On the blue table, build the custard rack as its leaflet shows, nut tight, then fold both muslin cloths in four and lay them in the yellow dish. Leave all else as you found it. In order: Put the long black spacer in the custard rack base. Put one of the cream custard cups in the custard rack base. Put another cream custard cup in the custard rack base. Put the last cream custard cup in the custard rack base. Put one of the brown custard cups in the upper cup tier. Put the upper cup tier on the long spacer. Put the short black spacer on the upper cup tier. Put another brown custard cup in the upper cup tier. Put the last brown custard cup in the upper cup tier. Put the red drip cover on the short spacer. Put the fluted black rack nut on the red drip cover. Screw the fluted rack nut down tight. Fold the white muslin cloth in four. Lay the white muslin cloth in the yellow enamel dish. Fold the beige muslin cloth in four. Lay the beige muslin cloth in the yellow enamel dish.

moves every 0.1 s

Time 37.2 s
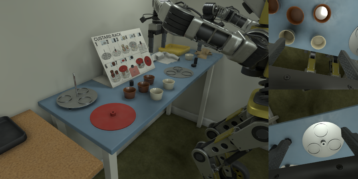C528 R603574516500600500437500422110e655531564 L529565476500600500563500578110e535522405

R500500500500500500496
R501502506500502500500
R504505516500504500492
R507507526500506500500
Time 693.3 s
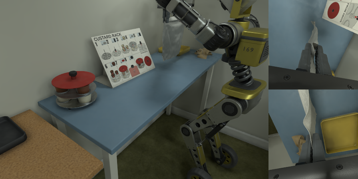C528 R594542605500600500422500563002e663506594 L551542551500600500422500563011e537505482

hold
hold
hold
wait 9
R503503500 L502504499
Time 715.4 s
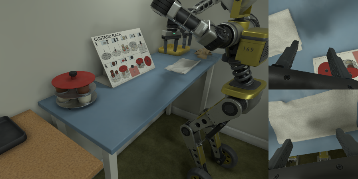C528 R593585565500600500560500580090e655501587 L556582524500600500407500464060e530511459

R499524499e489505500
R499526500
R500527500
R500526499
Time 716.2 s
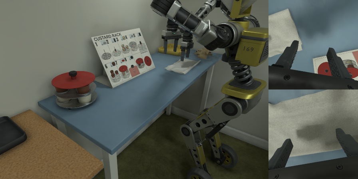C528 R593608564500600500560500580090e645509589 L556582524500600500407500464060e530511459

R499519500
R500515500
R500510499
R500505499e498506502
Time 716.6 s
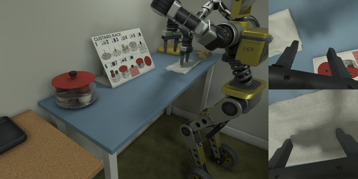C528 R593615564500600500561500580090e641512589 L556582524500600500407500464060e530511459

hold
hold
hold
hold
R500501500
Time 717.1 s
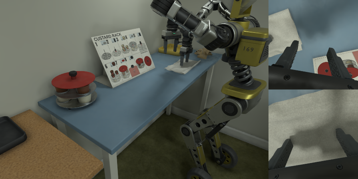C528 R593615564500600500561500579090e641513589 L556582524500600500407500464060e530511459

R500502501
R500503500
R500504500e500507504
R500504500e501510506
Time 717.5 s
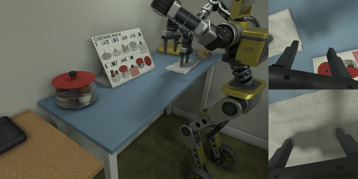C528 R593617564500600500561500580090e641515590 L556582524500600500407500464060e530511459

R500503501e501509506
R500504501
R499504500
R500504500
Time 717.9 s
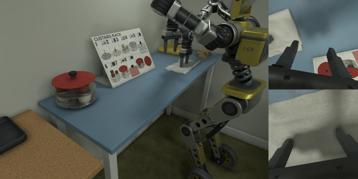C528 R593618564500600500561500579090e641517592 L556582524500600500407500464060e529511459

R500504500
R500503500
R500500500
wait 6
R500501500
R500502500
R500503500
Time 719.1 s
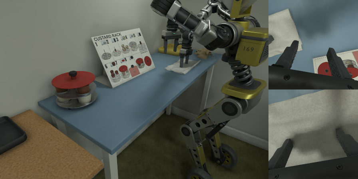C528 R593619564500600500561500579090e641518592 L556582524500600500407500464060e530511459

hold
hold
R500503500500500499497
hold
hold
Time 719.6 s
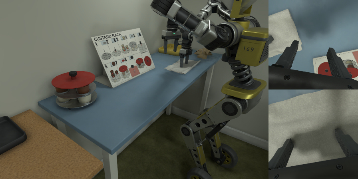C528 R593619564500600500561500580087e641518592 L556582524500600500407500464060e530511459

R501503501500500500500
R501503500500500500497
hold
R500503500500500500497
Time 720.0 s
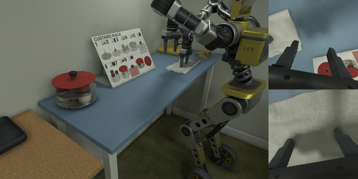C528 R593619564500600500561500580084e641518592 L556582524500600500407500464060e529511459

hold
R500503500500500499497
hold
R501503500500500500497
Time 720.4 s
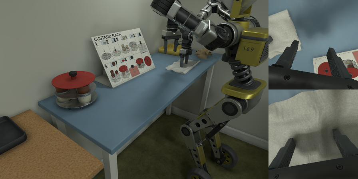C528 R593619564500600500561500580078e641518592 L556582524500600500407500464060e530511459

hold
R501503501500500500497
hold
R501503500500500499497
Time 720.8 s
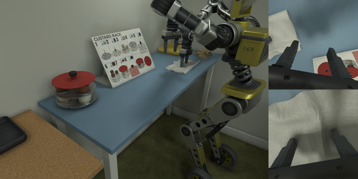C528 R593619564500600500561500580072e641518592 L556582524500600500407500464060e529511459

hold
R501503500500500500497
hold
R501503500500500499497
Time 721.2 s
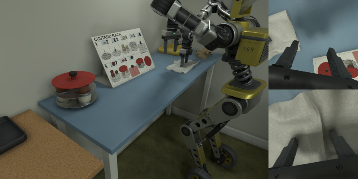C528 R593619564500600500561500580067e641518592 L556582524500600500407500464060e530511459

hold
hold
hold
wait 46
R501503500500500500496
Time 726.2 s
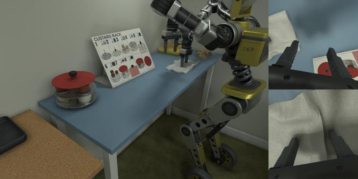C528 R593619564500600500561500580064e641518592 L556582524500600500407500464060e530511459

hold
hold
hold
R501503501500500499497
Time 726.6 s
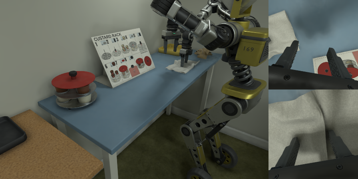C528 R593619564500600500561500580060e641518592 L556582524500600500407500464060e529511459

hold
hold
hold
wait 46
R500503500500500500496
